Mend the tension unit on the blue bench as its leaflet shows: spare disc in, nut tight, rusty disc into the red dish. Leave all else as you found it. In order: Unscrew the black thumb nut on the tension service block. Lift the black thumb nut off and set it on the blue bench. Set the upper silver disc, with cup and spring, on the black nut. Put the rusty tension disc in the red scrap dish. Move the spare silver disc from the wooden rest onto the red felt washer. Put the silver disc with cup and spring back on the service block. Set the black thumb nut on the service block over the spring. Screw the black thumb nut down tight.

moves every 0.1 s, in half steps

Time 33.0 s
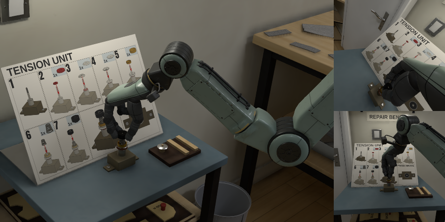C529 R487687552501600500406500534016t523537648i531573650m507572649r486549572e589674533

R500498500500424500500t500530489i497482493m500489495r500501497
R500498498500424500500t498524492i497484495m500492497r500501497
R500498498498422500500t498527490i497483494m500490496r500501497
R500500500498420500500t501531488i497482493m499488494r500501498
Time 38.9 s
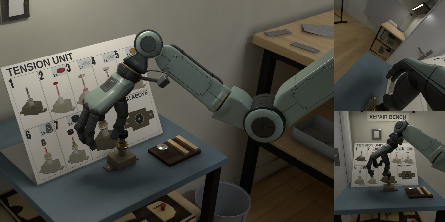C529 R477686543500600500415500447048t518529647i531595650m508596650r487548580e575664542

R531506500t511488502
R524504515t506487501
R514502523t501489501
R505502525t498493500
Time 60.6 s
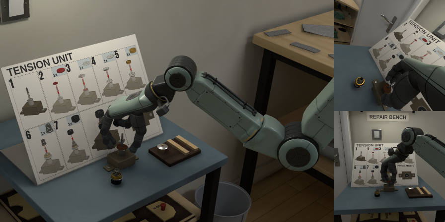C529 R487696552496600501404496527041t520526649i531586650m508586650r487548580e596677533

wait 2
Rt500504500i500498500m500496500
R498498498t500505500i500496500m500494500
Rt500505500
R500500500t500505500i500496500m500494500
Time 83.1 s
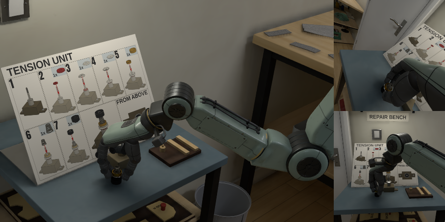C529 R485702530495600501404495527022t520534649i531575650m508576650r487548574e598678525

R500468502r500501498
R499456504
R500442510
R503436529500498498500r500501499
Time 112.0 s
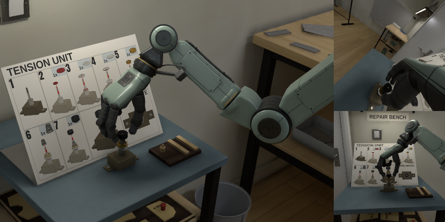C529 R487686552500600500419500441039t520527648i530585650m508585650r487549579e581667546

Rm500498500
Rt500504500i500496500m500495500
hold
Rm500495500
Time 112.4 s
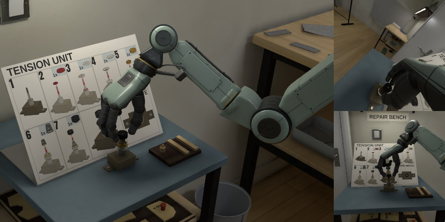C529 R487686552500600500419500442033t520530648i530582650m508581650r487549579e581667546

Rt500503500i500496500m500495500
Rm500495500
Rt500503500i500496500m500495500
Rt499503500i500496500m500495500
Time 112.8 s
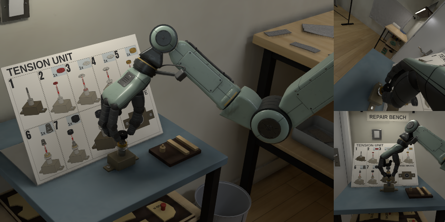C529 R487686552500600500419500442025t520533648i530578650m508575650r487549579e581667546

Ri500496500m500499500
R502500500t500503500i500496500
R502500500t500499500i500496500
Rt500499500i500501500m500498499
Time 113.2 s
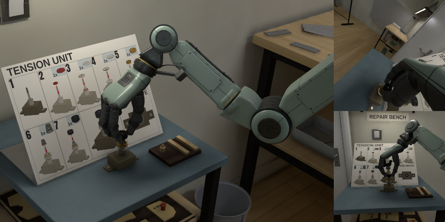C529 R487686552500600500419500442022t519534648i531574650m508575650r487549579e581667546

Rt501512497i499494498m499492497r500500499
Rt503527491i498488495m499486494r500500496
Rt503530489i498485495m499484493
Rt502523492i499489496m499487494r500500496
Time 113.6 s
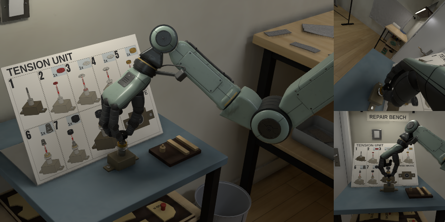C529 R487687552500600500419500442017t520537648i530573649m508573650r487549576e581667546

R502500500500504500500t502524492i498488496r500500497
R502500500500528500500i498488496m499486494r500500497
R500500500500554500500t503525492r500501497
R500500500500564500500t504527490i498487495m500485493r500501497
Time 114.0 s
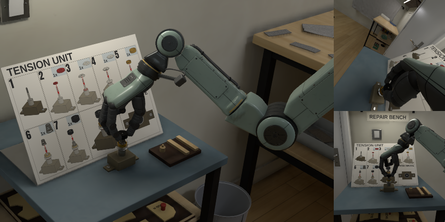C529 R487687552500600500406500466017t518537648i531573649m507573650r487549572e584670543

R500500500500566500500t505530489i498486495m500484493r500501497
R502500502500566500500t506531488i498485495m499482492r500501497
R502500502502566500500t506534486i497485494m499481491
R502500502502566500500r500501498
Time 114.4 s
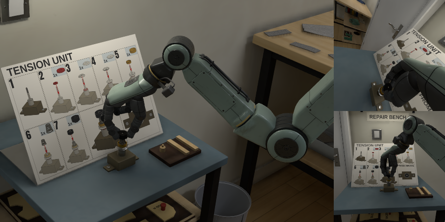C529 R487687552500600500401500516016t516538647i531572649m508574650r487551568e589673537

R502500500500566500500t508533487i496485494r500501499
R502500502500568500500m498481491
R502500502502568498500
R502500502502566498500
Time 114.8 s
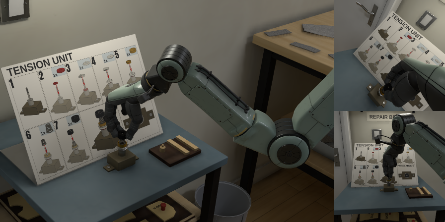C529 R487687552500600500422500562015t515538647i531572649m508574650r487551568e588673530

R502500502500566498500t511533487
R503500505500568498500
R503500505500568500500
R503500505500568498500t514533487i497484494
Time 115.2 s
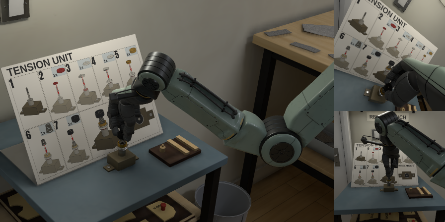C529 R487687552499600500461500592015t513538647i531572649m507574650r487551568e581669526

R503500505500564498500
R502498502500540498500
R500498500t516534486m500485493
hold
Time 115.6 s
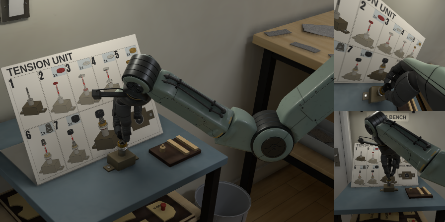C529 R487687552500600501484499599014t513538647i532572649m508571649r487551568e575665524

hold
Rt509518495i497491497m499492496
Rt499500500i500499500m499500500
Ri500501500
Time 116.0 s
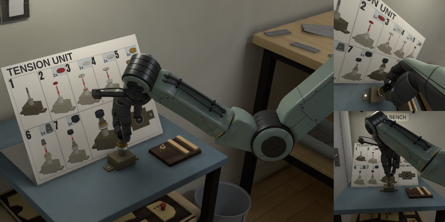C529 R487687552500600500484500599016t512537647i533573649m508572649r487551568e575665524

R500500500t501499500m500500499
Ri500501500m500500499
Rt502499500i500501500m500501500
Rt502496500i500505500m500505500r500500501
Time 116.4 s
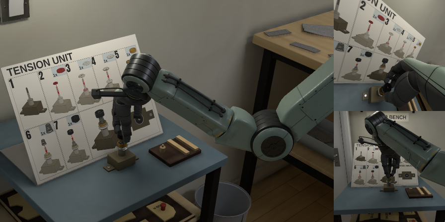C529 R487687552500600500484500599020t513535648i533575650m508573649r487551568e574665524

Rt505492500i500510500m500512500r500498505
Rt505492501i498511500m500514500r500499506
Rt504495501i498506500m500508501r500499506
Rt502498501r500499506
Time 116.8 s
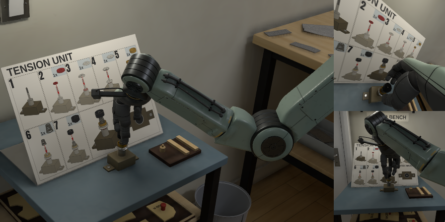C529 R487687552500600500484500599039t518527648i531585650m508586650r487550574e574665524

Rm501499500r500499505
Rt501500500r500499504
Rm500499500
R500500500500480500500
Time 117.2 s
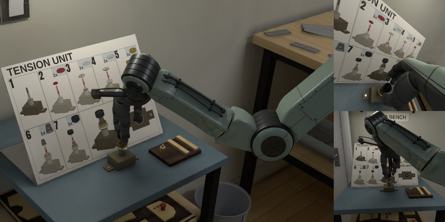C529 R487687552500600500482500598039t519527649i531585650m508585650r487549579e574665524

R500500500500446500500r500500501
R502500500500424500500
R502500500500418502500
R502498502500434502500
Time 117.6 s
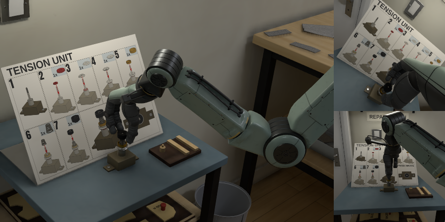C529 R487687552500600500433500575039t519527649i531585650m508585650r487549580e584671527

R502498502500466502500
R500500500
hold
hold
Rt500503500i500498500m500497500
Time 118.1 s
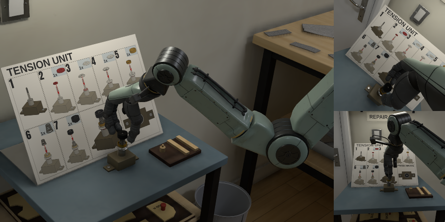C529 R487687552500600500427499568039t519527649i531585650m508585650r487549580e587673529

Rt500505500i500496500m500495500
hold
Rt500504500i500496500m500495500
Rt500504500i500496500m500495500
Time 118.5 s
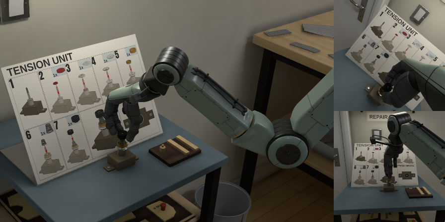C529 R487687552499600500427499568029t519532649i531581650m508580650r487549580e587673529

Rm500495500
Rt500504500i500496500m500495500
Rt500504500i500496500m500495500
Rt500501500m501500500
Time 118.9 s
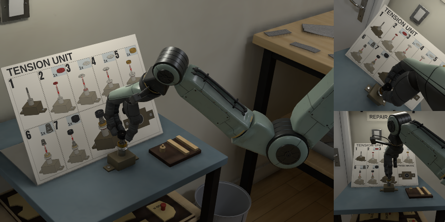C529 R487687552499600500427499569021t519535649i531576650m508574650r487549580e587673529

Ri500501500m500499499
Rt501513497i499496499m500493497r500500498
Rt503526491i498489496m499487494r500500496
Rt504532488i498485495m499484493
Rt504531488r500500496
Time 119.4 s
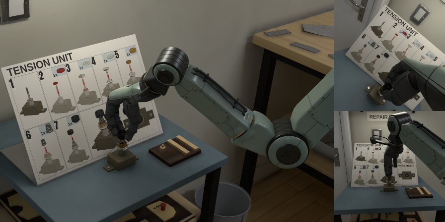C529 R487687552500600500427500568017t519538648i531575649m508573649r487549576e587673529

Rt504532487i497484495m499484493r500500497
R498500500t504535485i497483494m499483492r500500497
R498500500500512500500r500500497
R498500500498534500500t505535485r500501497
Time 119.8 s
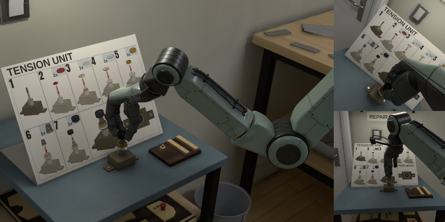C529 R487687552499600500430499571015t518539648i531574649m507572649r487549573e586673528

R498500500498552500500r500501497
R498500502500558498500
R500500502500558498500t510534485r500501497
R502500502500560498500
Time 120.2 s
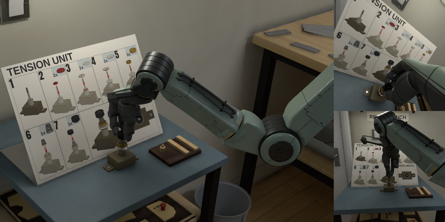C529 R487687552500600499463500593014t512539647i532573649m507573649r487550569e579668525

R502498502500548498500t515534486m500482492r500501498
R500498502502524500500
hold
Rt517534485r500501500
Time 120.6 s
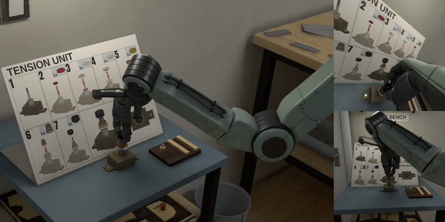C529 R487687552499600500484499599013t512540647i532573649m508571649r487551567e575665524

hold
Rt510520494i497491497m499491496
Rt500502500i500499500m500499500r500499500
R498498500t499500500i500501500m500501500
Rt500500499
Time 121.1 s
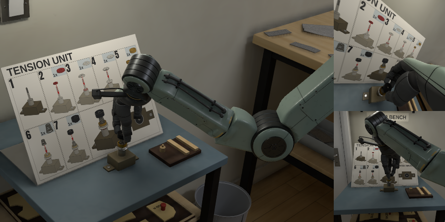C529 R487687552500600500484500599017t510537648i533574649m508573650r487551568e575665524

R500500500498500500500t501500500i500501500
Ri500501500m500501500
Rt501497500i500505500m500504500
Rt506492500i500510500m500510500r500499505
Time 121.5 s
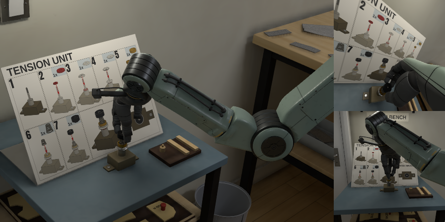C529 R487687552500600500484500599022t511535647i533577649m508576650r487551568e575665524

Rt509487501i499513501m500514500r500499506
Rt507488501i499512501m500513500r500500508
R500498500t503490501i499511500m500511500r500499507
R500492500t501491500i499510500m500509500r500499506
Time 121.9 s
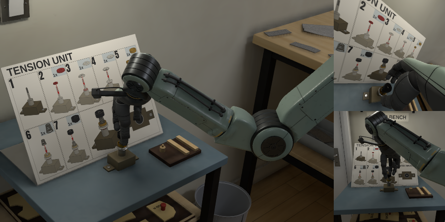C529 R487686552500600500484500599052t519521649i531593650m508592650r487549577e574665524

R502482500500496500500i499506500
R502466500502490500500i499502500
R502454498501484504500i500499500
R507452495503482515500
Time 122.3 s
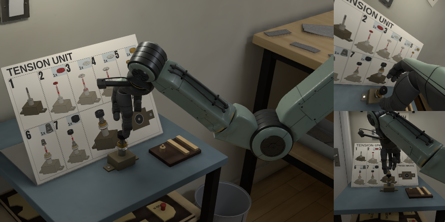C529 R487678552497600500475499597061t519516648i531596650m508596650r487549579e574665524

R516452493506480523500
R527450487507478528500
R534452480509478528500
R539458475509478528500
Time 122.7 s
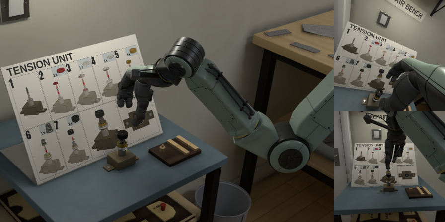C529 R492667548475597505461486591061t519516648i531596650m508596650r487549579e585672523

R544466472511478528500
R548472470513480529500
R551476469513480529500
R551480469513480527500
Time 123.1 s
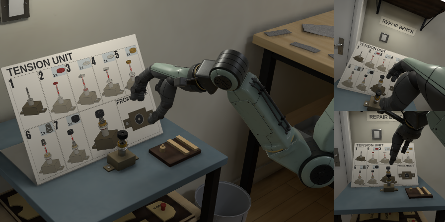C529 R502660542454588508452468582061t519516648i531596650m508596650r487549579e604680522

R546486472514482523500
R533494478511488518500
R519498485506492511500
hold
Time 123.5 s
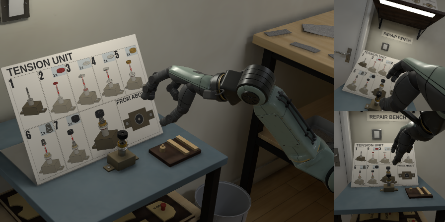C529 R508658537444582510450456575061t519516648i531596650m508596650r487549579e620684522

hold
R500502500
hold
hold
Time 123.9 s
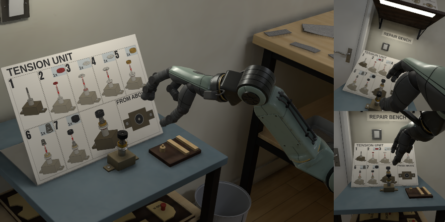C529 R508659537444582510450456575061t519516648i531596650m508596650r487549579e621684522

hold
hold
hold
hold
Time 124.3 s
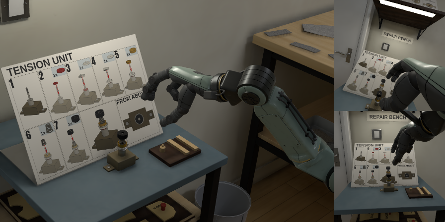C529 R508659537444582510450456575061t519516648i531596650m508596650r487549579e621684522

hold
hold
hold
hold
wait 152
done
